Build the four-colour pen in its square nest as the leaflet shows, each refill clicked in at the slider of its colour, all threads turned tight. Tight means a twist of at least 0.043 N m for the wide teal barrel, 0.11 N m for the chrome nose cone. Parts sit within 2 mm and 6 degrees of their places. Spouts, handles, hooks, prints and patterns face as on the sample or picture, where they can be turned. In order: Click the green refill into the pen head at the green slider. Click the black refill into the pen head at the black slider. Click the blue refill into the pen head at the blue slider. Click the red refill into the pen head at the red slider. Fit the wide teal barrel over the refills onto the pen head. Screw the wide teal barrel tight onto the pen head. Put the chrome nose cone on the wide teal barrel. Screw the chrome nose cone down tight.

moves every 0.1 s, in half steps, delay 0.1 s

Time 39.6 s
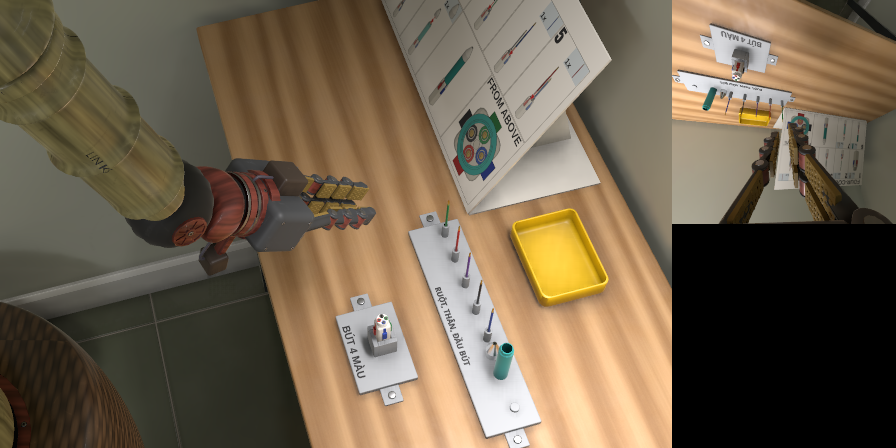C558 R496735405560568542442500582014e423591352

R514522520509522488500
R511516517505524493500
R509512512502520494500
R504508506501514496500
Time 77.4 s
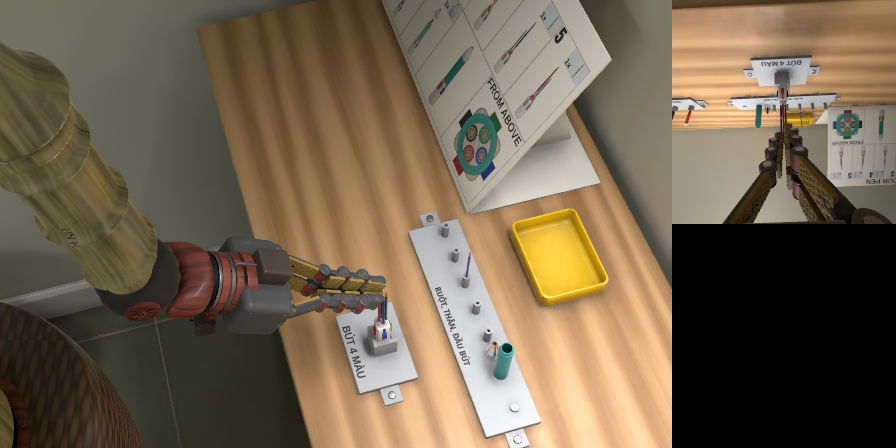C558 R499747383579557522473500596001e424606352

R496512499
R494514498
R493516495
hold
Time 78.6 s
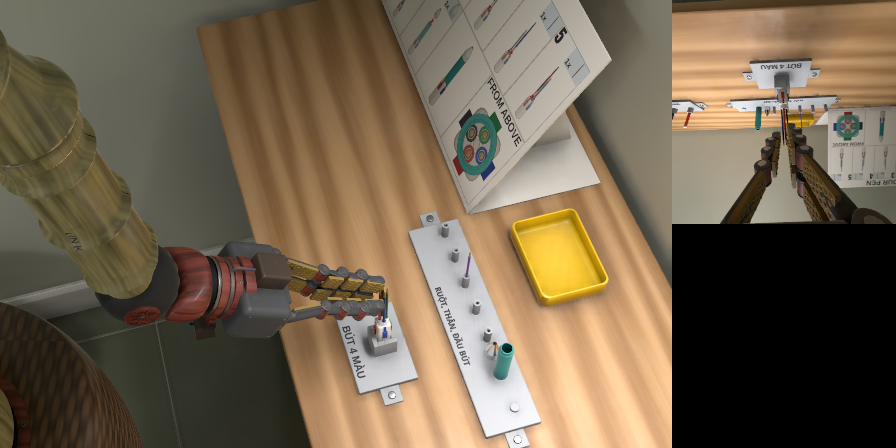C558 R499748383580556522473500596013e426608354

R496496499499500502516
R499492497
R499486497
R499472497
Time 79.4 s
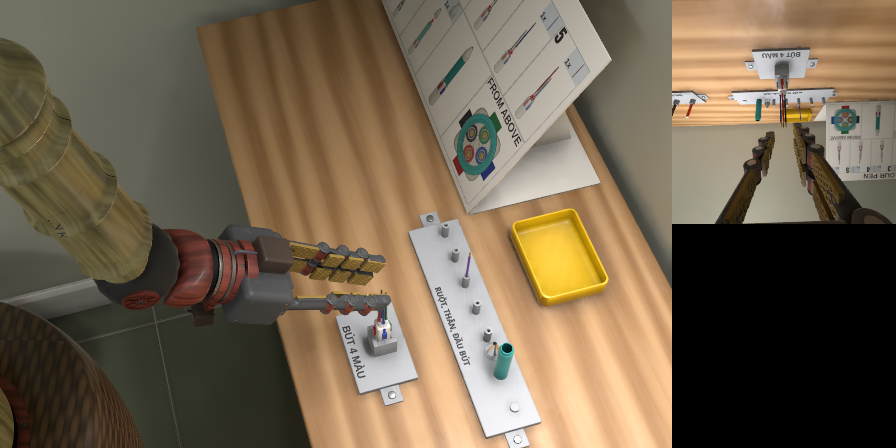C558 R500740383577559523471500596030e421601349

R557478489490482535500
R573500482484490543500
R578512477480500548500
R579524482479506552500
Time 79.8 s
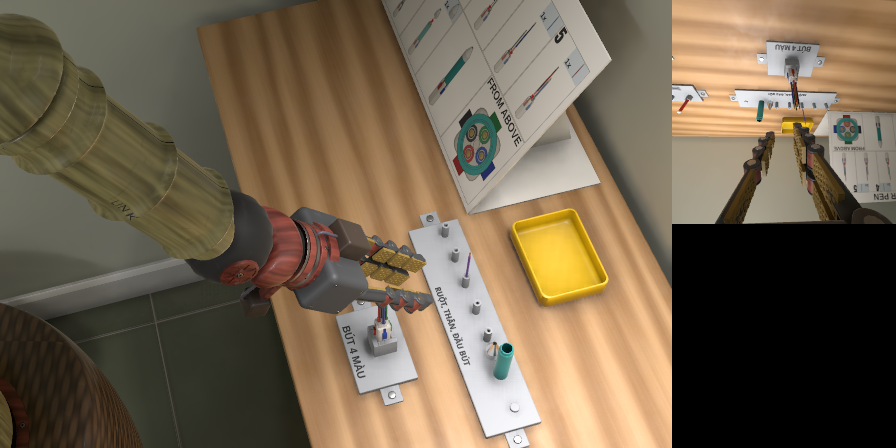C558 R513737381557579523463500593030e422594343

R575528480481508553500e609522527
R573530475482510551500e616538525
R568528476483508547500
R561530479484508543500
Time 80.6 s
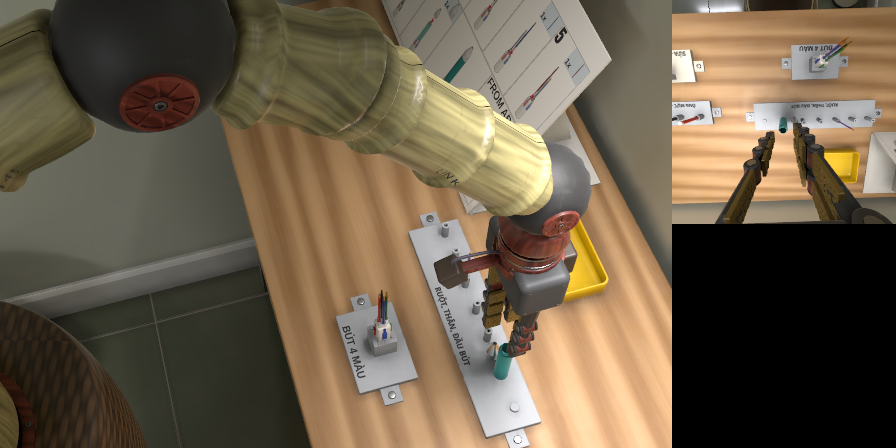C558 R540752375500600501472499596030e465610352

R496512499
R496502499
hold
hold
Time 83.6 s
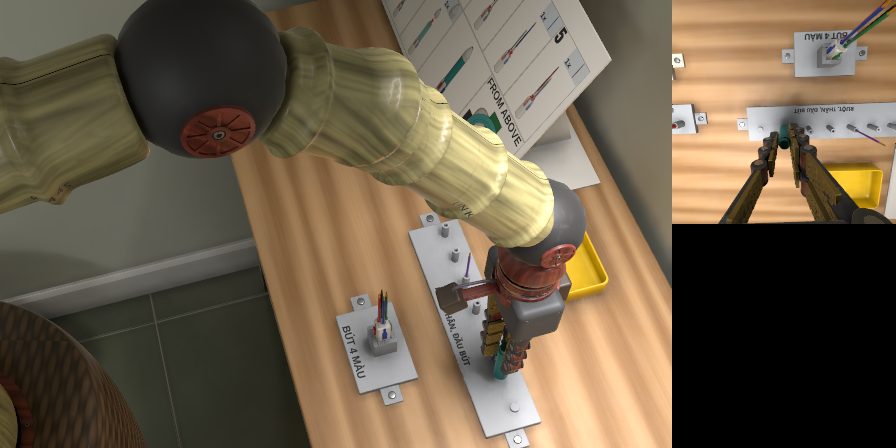C558 R540766375499600500472500596016e473620354

R498486499
R499472497
R499458497501496498500
R499440497502478501500
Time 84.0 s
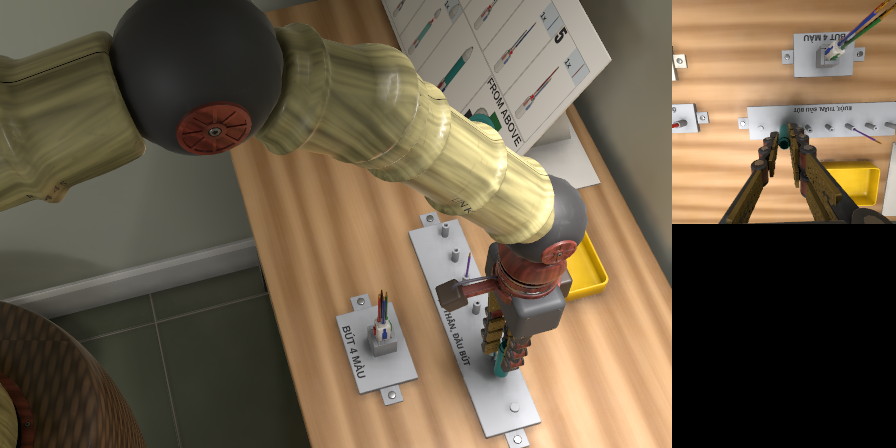C558 R540763375499600500472500596016e472618354

R496426499502454501500
R498412499500428500500
R496404499500410500500
R489406500499398502500
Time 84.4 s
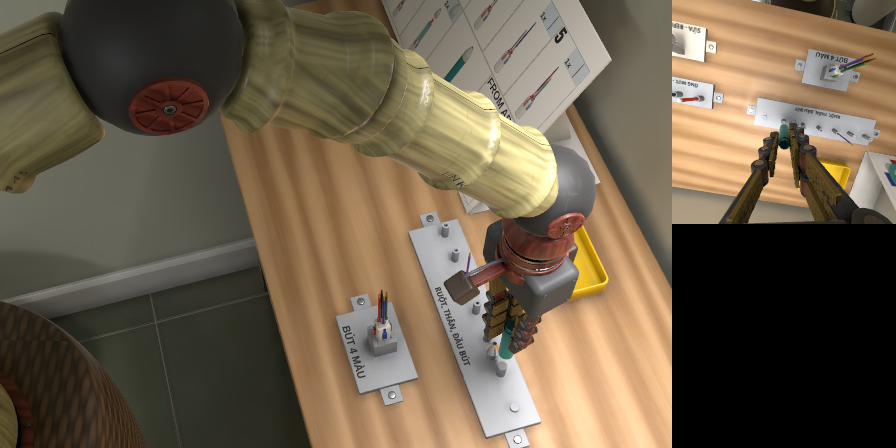C558 R540749375500600501444500583016e466610352

R480416503499390502500
R468434507499388502500
R458450510500388500500
R447466513500390500500
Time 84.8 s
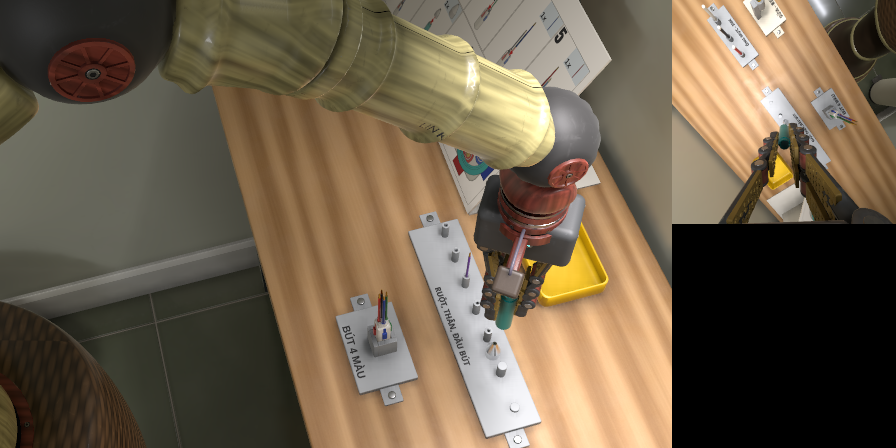C558 R537732376500600500402499521016e457600350

R440476514500390500500
R434484517501388503500
R430490517501388503500
R428494517502390501500
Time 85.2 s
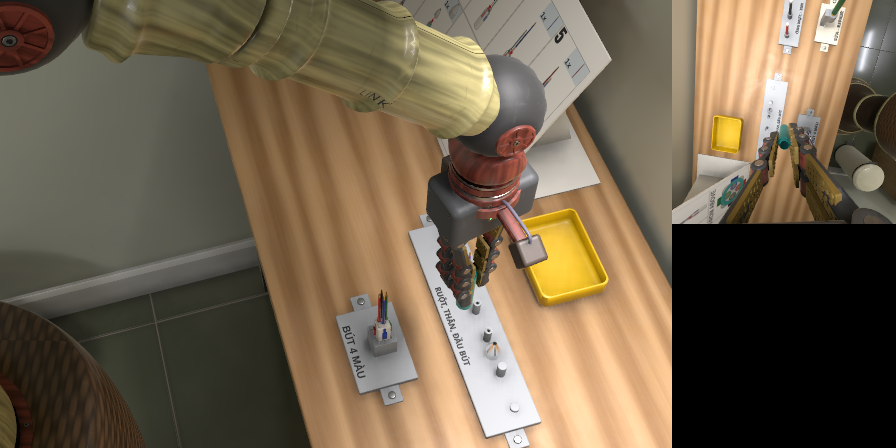C558 R525727379500600500417500444016e447594350

R430496517500392500500
R434494517500400500500
R443496516499412502500
R457504508501434503500
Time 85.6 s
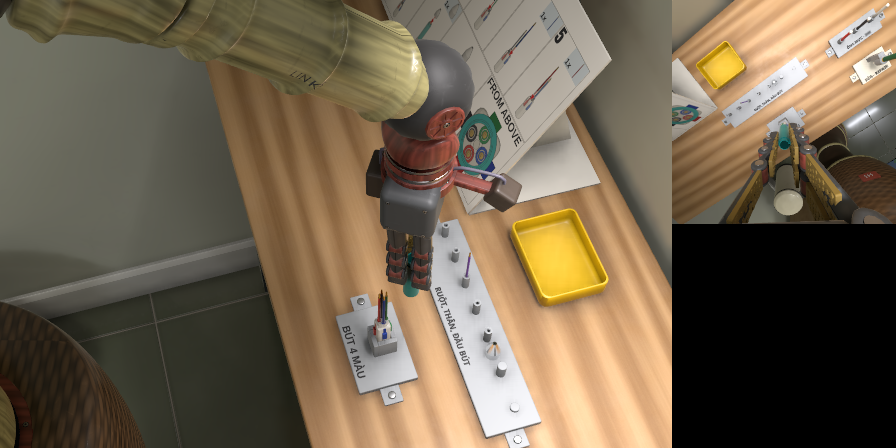C558 R510727383500600500479500402016e438590350

R473512503501458503500
R487512502502480501500
R494508500
hold
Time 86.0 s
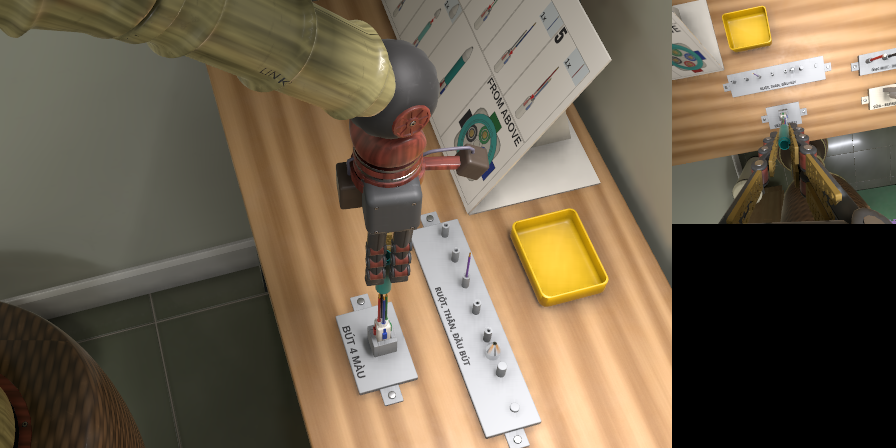C558 R504729385499600500514500401016e436590351

hold
hold
Re497518501
hold
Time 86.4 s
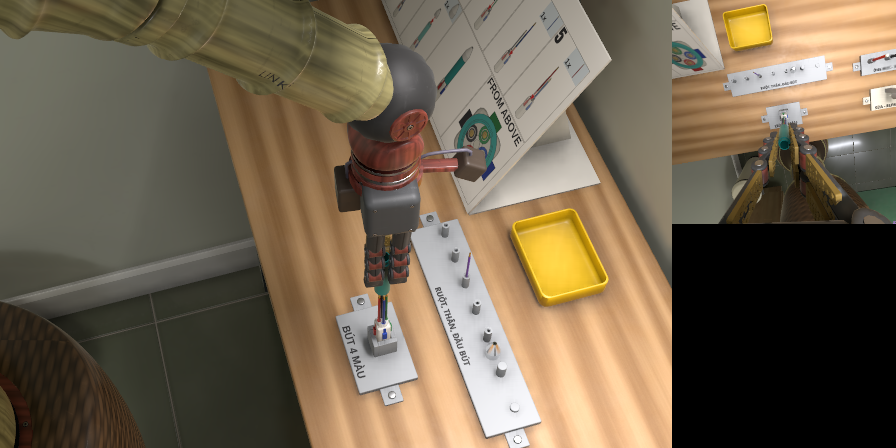C558 R504730385499600500514500401016e436590351

hold
hold
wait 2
R499500497
R498504499
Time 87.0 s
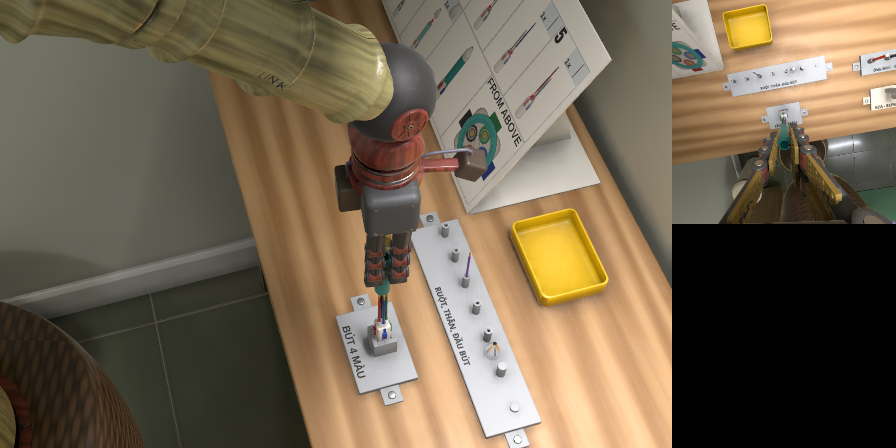C558 R504730385499600500514500401016e435590350

R498514499499500497500
R498524499
R497538497
R497546497
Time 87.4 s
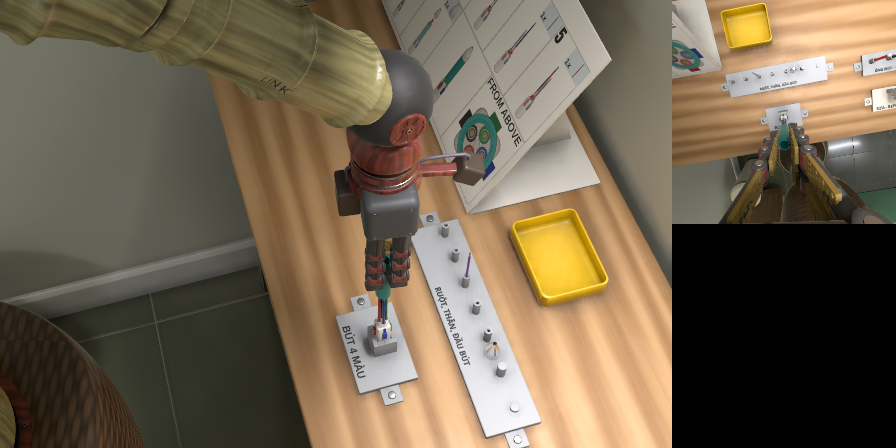C558 R504733385500600499514499401016e437592351

R497550497
R499544497
R499534497
R496526499
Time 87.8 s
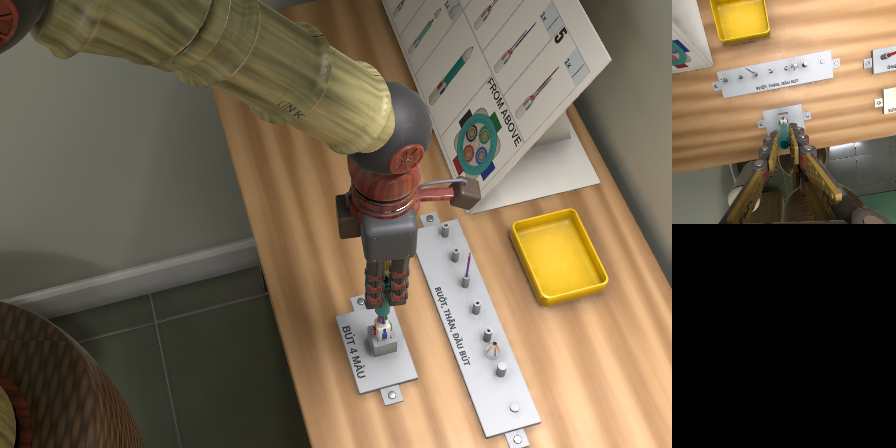C558 R504744385500600499514499401016e442597354

R498518499
R497512497
R499506497
R499504497
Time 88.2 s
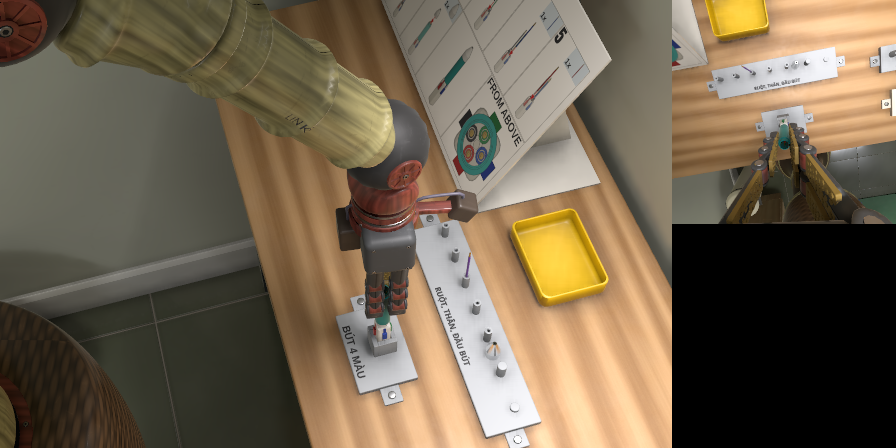C558 R504749385500600499514499401016e445599355

hold
R496498499
hold
hold
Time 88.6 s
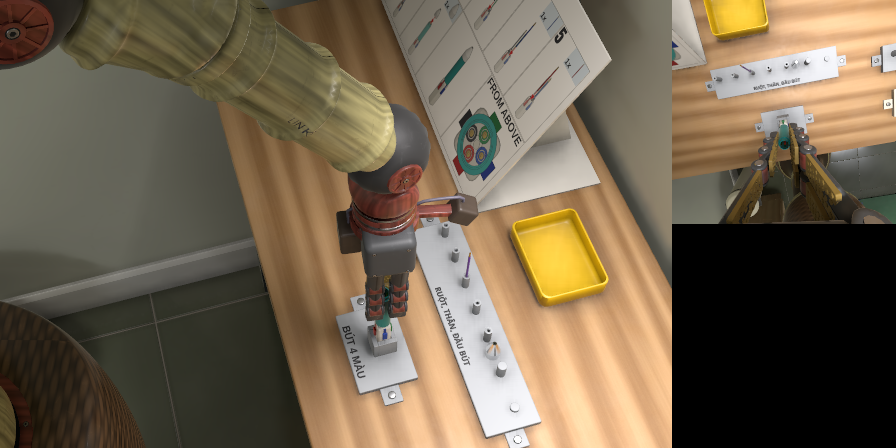C558 R504750385500600500514500401016e445599355

R499496497500504500500
R499498497500520500500
R499500497500544500500
R497500497500574500500
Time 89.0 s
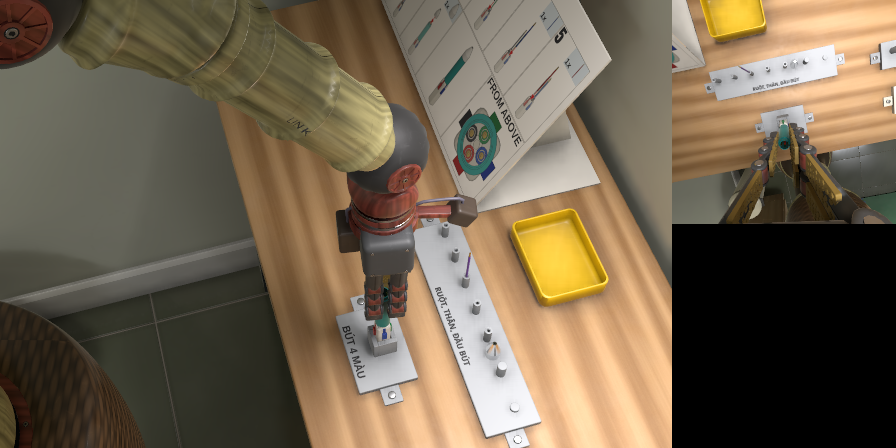C558 R504750385500600500508500400016e445599355

R497500497500598500500
R496500499500610500500
R496500499500612500500
R496500499500612500500
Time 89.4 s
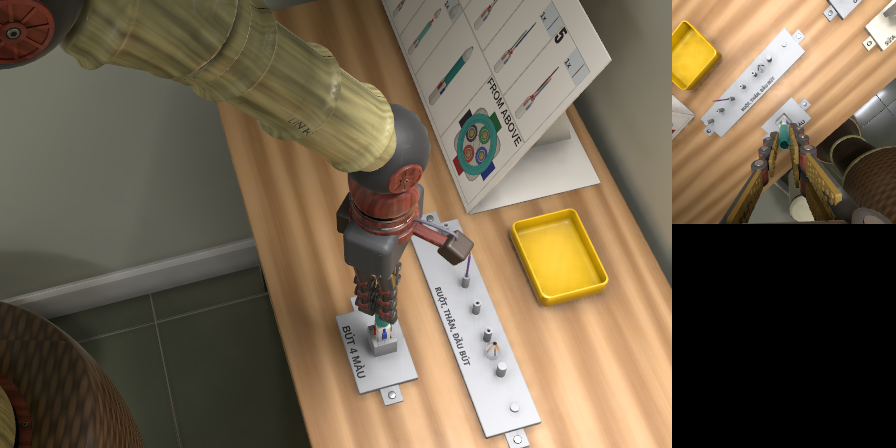C558 R504750385500600499447500415016e445600356

R499500497500614500500
R499500497500614500500
R499500497500612500500
R496500499501612498500
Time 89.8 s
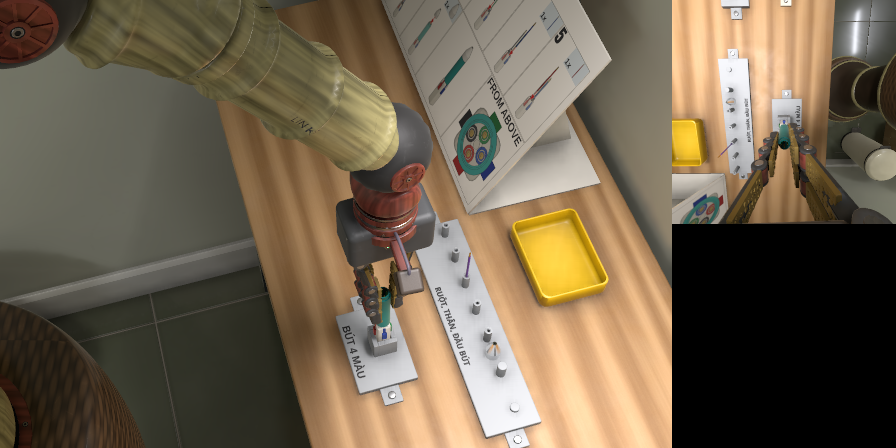C558 R504750385499600499402499479016e446600356

R496500499501614498500
R498500499501614498500
R498500499500612500500
R499500497500612500500
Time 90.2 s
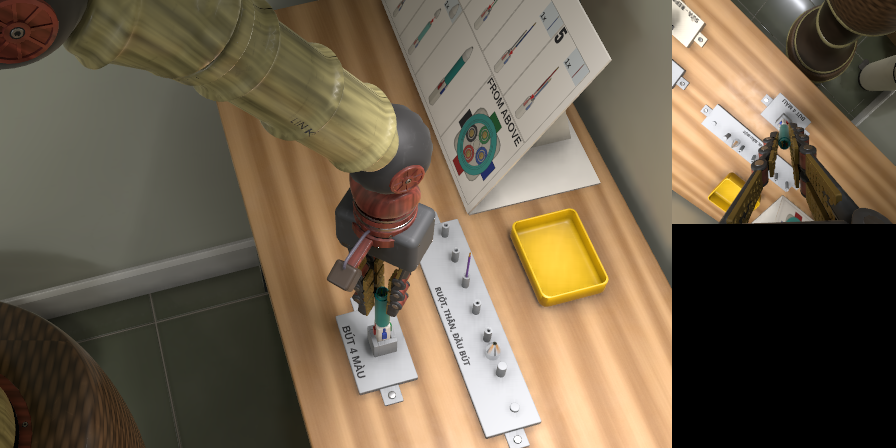C558 R504750385499600500417500556016e446600356

R499500497501612498500
R499500497501614498500
R498500499499614497500
R498500499498612499500
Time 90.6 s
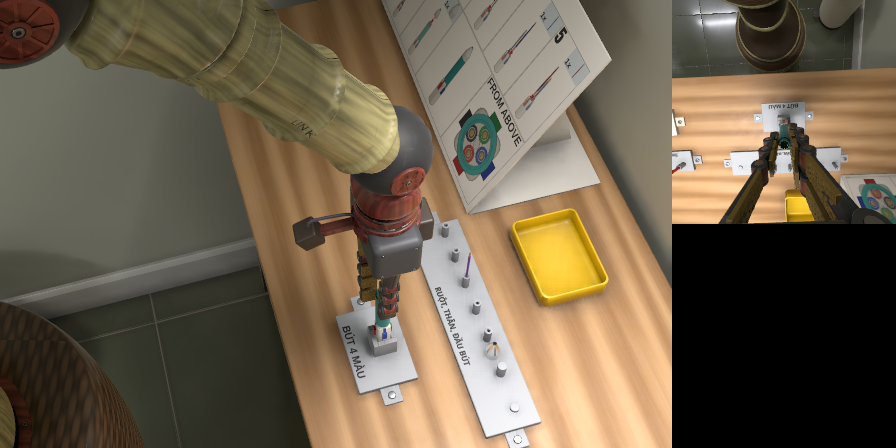C558 R504750385499600500483500599016e446599355

R498500499498612499500
R499500497501614498500
R497500497501614498500
R497500497500612500500
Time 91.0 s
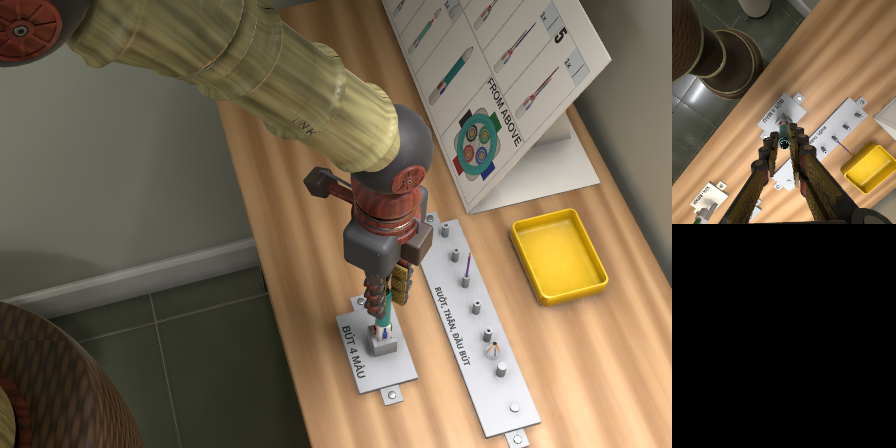C558 R504750385499600500560501580016e446599356

R499500497498612499500
R498500499498612499500
R497500497498612499500
R497500497500614500500
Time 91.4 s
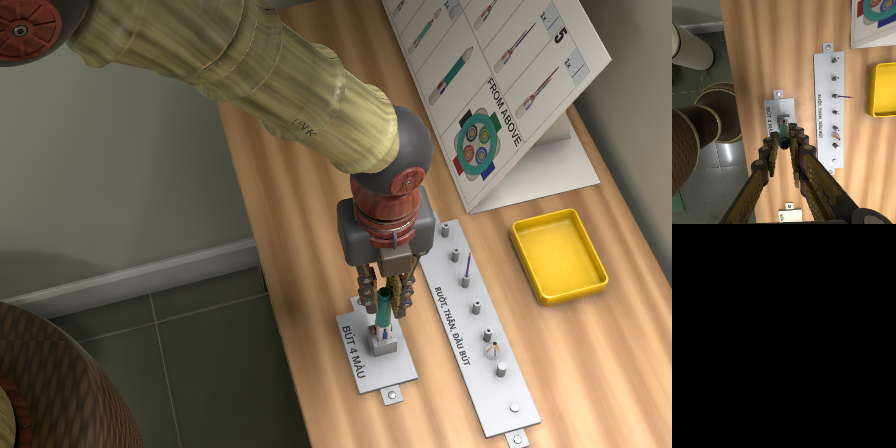C558 R504750385499600500599501513016e446599356

R497500497500610500500
R496500499498590499500
R496500499498564499510
R496500499500536500509
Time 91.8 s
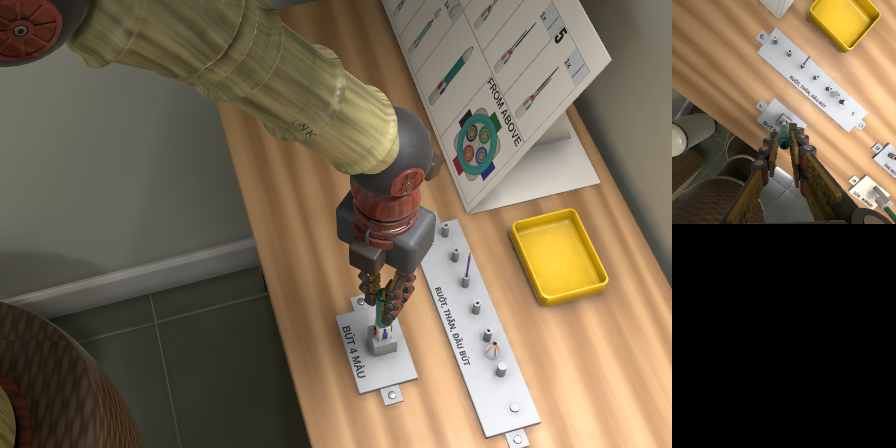C558 R504750385500600500582500442016e446599356

R497500497
R497498497500484500500
R498496499500456500500
R498494499500426500500
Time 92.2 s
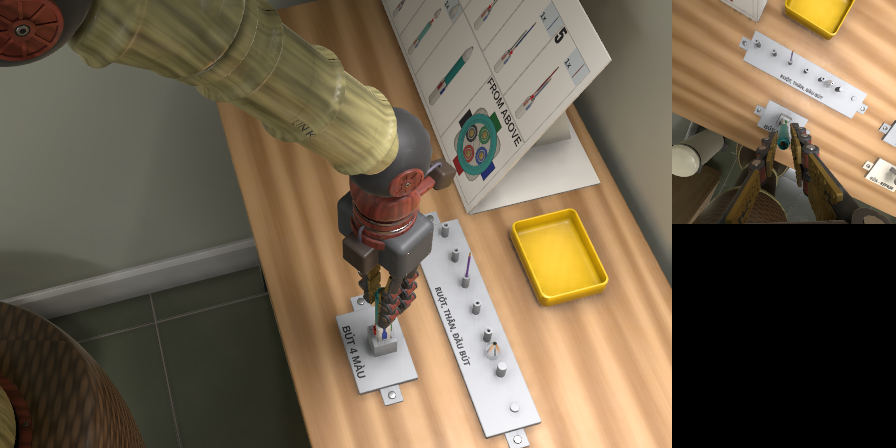C558 R504750385500600500574500433024e447599356

R496496499500402500500
R497496497500390500500
R499496497500388500500
R499496497502388501500
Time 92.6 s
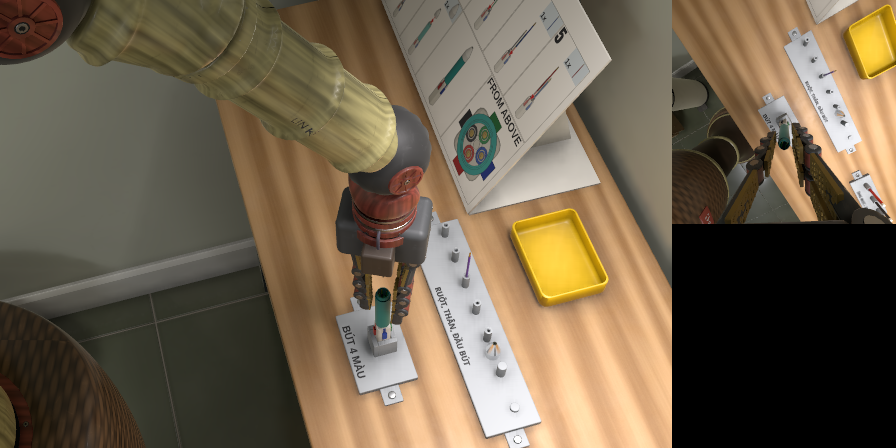C558 R504750385500600500600500491025e446599356

R498498499502388501500
R499496497500388500500
R499496497500388500500
R496496499500388500500
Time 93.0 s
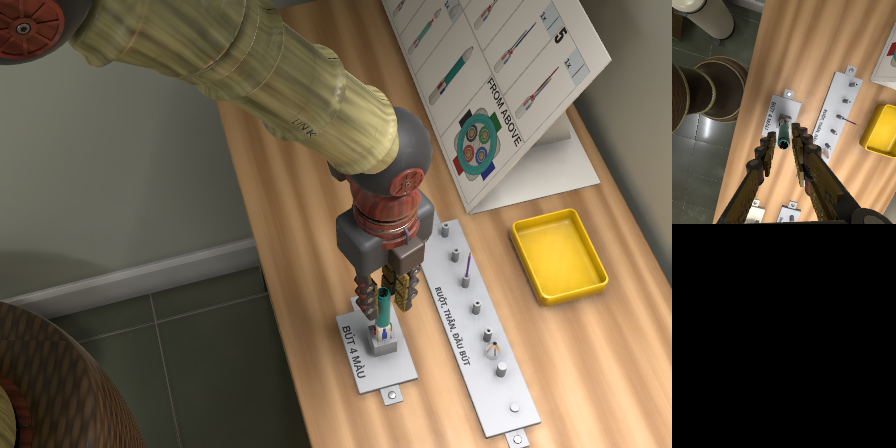C558 R504750385500600500575500566025e447599356

R496498499500388500500
R498496499500388500500
R499496497500388500500
R499496497502388501500
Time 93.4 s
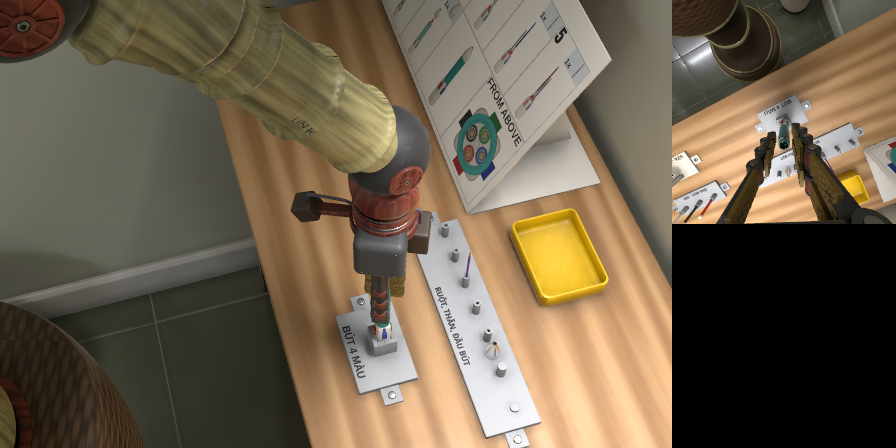C558 R504750385500600500504500600025e447599356

R499498497502388501500
R499496497500388500500
R498496499500388500500
R498496499500388500500
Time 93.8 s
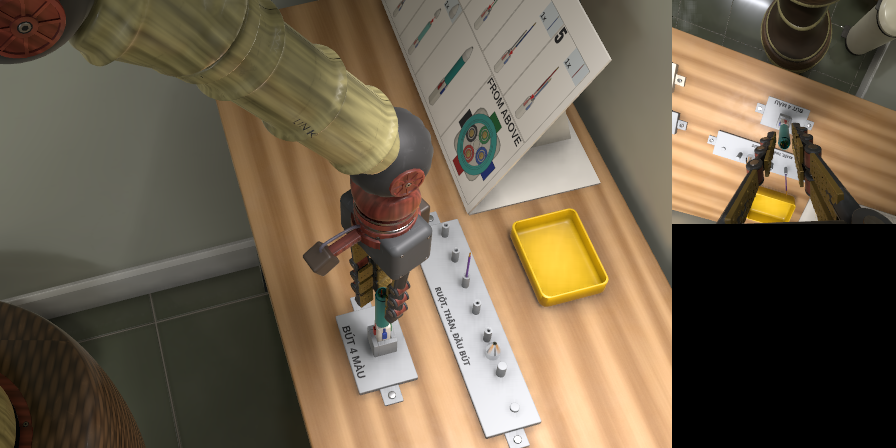C558 R504750385499600500431500572025e447599356

R496498499500388500500
R497498497500388500500
R499498497500388500500
R499496497502388501500
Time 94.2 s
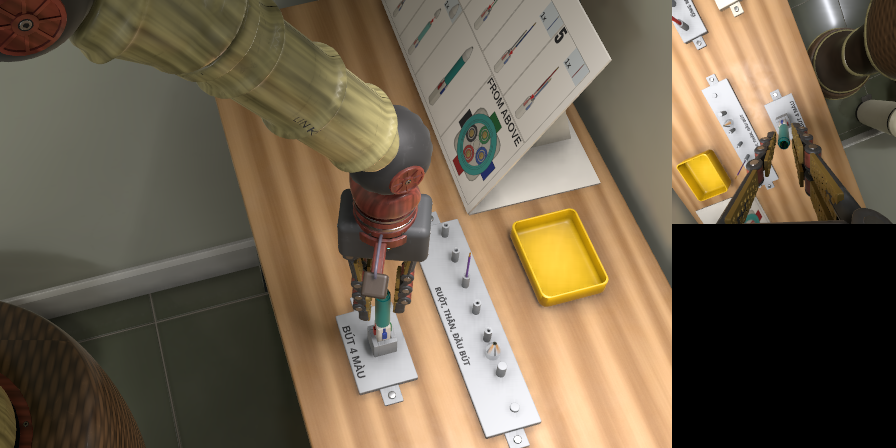C558 R504750385499600500400499500025e447599356

R498496499502388501500
R496496499501388498500
R498498499501388498500
R497496497500388500500
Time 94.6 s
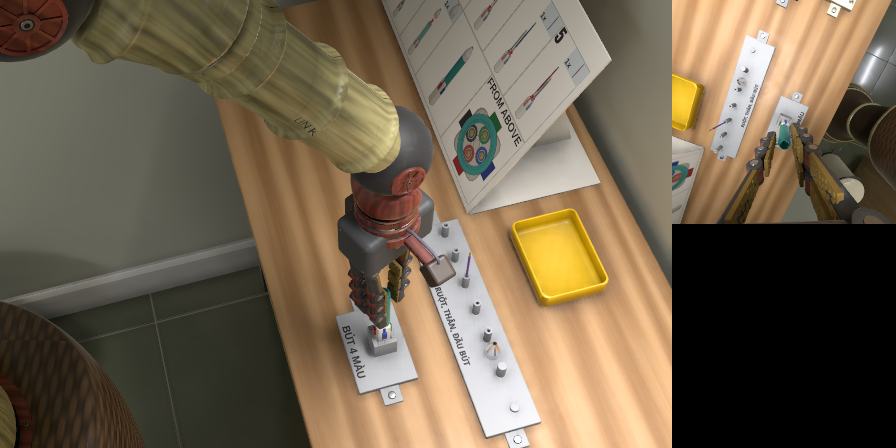C558 R504750385500600500431500428025e447599356

R499496497500392500500
R499496497500412500500
R498498499500436500475
R498496499502464501500
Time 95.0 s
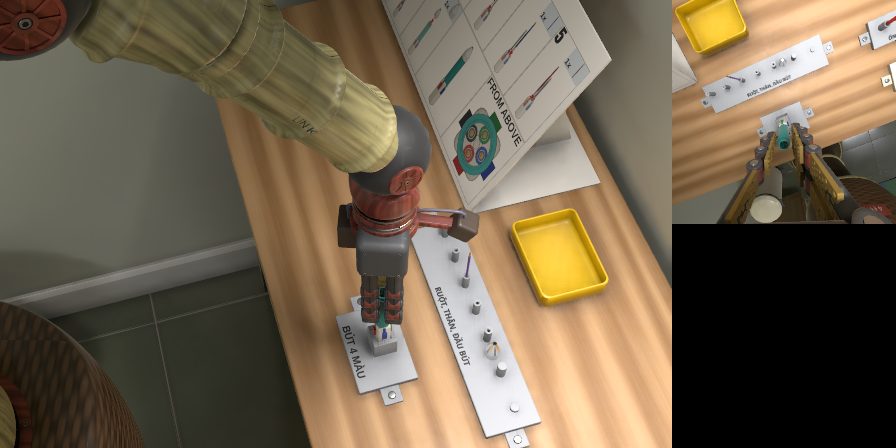C558 R504750385500600500498500400025e447598356

R498496499502484501500
hold
hold
hold
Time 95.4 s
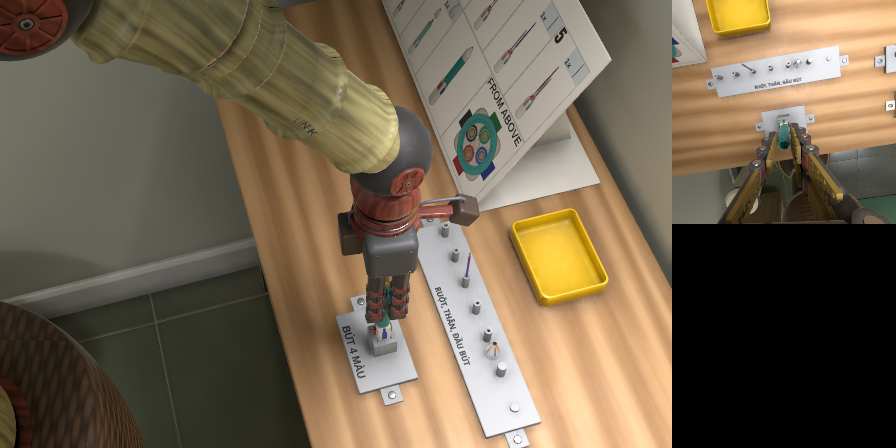C558 R504750385499600500515500401017e447598356

hold
hold
R497498497500522500500
R497498497500546500500
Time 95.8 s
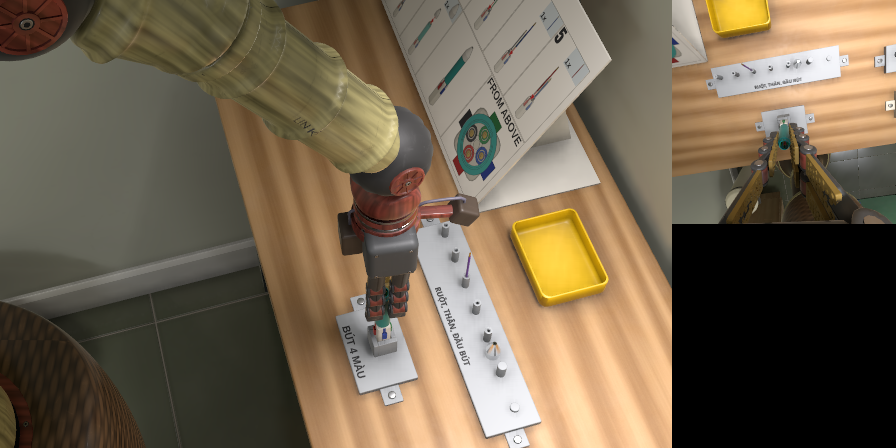C558 R504750385499600500515500401016e447598356

R497498497498576499500
R499498497498598499500
R499498497500610500500
R497498497500612500500
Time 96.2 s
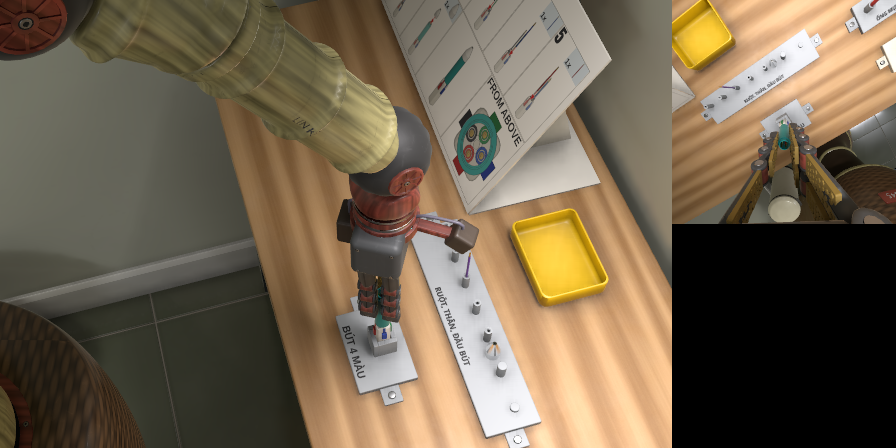C558 R504750385500600500466500406016e447598356

R497498497500612500500
R498498499498612499500
R498498499499612502500
R498498499499612502500
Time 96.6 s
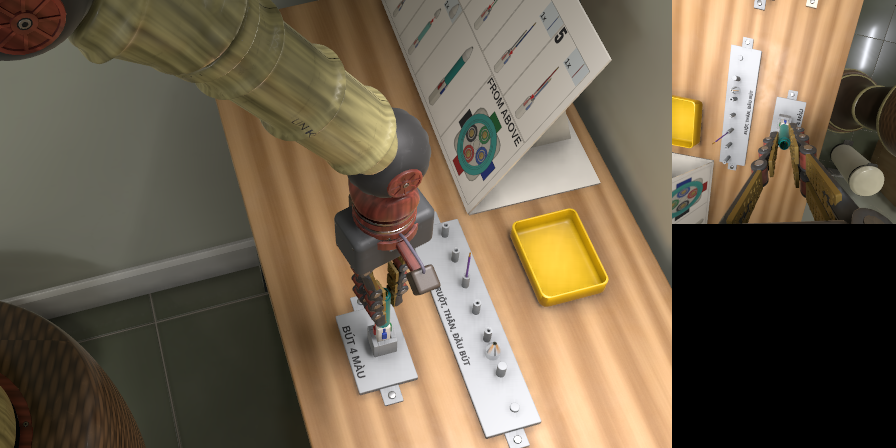C558 R504750385500600500409500460016e447598356

R497498497500612500500
R496498499500612500500
R496498499500612500500
R498498499500612500500
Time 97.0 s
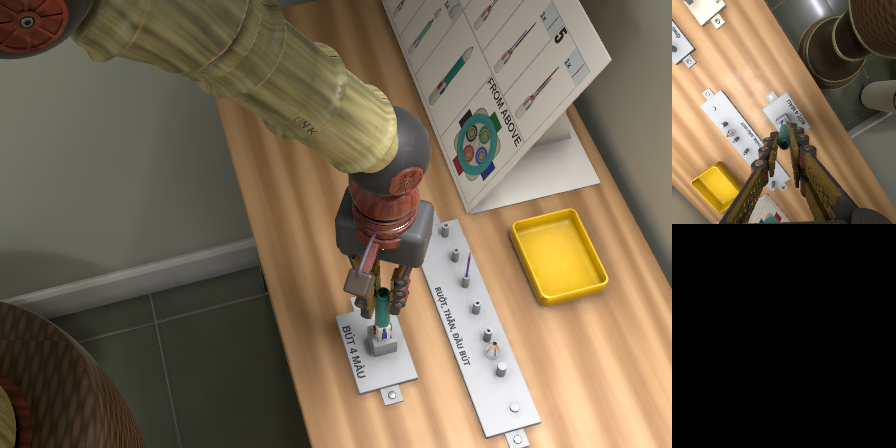C558 R504750385500600500407500538016e447598356

R499498497500612500500
R499498497502612501500
R499498497502612501500
R498498499500612500500
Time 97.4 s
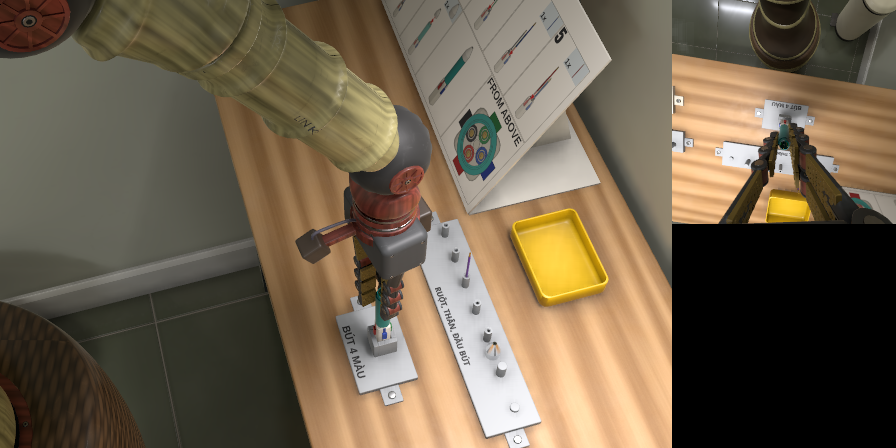C558 R504750385499600500463500593016e448598356

R498498499500612500500
R498498499501612498500
R498498499501612498500
R498498499501612498500
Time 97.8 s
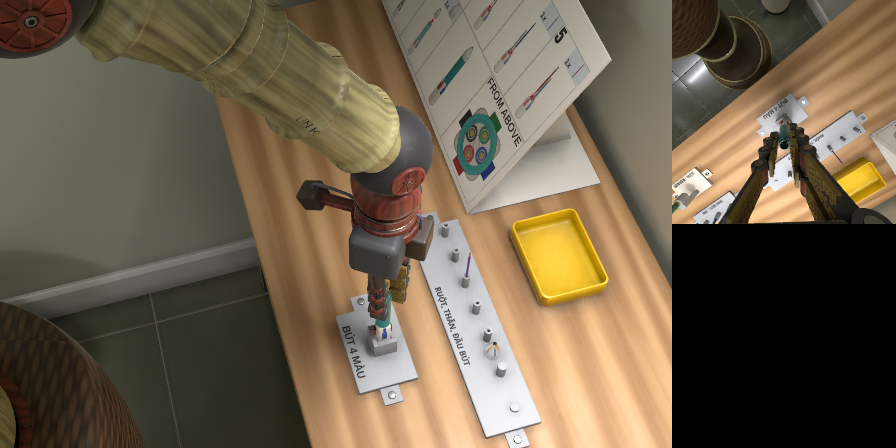C558 R504750385499600500542501591016e448598356

R499498497500612500500
R499498497500612500500
R499498497501612498500
R499498497499612497500
